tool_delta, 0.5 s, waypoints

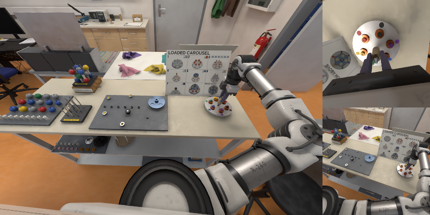R 370 456 472, 0 100 0, -11 0 -99, 23. Base. Camera 544, 0 75 66, 100 0 0

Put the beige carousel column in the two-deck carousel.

R500501519500500500514 B500500500
